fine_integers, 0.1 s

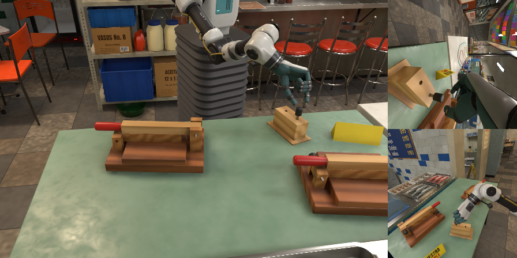R 714 -57 981, 71 -4 -71, 5 100 -1, 18, tips 15 24 124, 15 71 125, 7 43 74, -10 40 66, -21 39 60. Base. Camera 1381 -745 1479, -75 34 -57, 41 91 0
71408,-5660,98093,605,23568,-336,1842,1526,2350,12397,1525,7051,12532,663,4333,7386,-979,4020,6580,-2143,3926,5976,0,0,0

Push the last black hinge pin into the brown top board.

71437,-5686,97943,668,23539,-368,1827,1517,2363,12397,1511,7075,12530,660,4342,7406,-985,4016,6568,-2122,3928,5981,-4,2,0
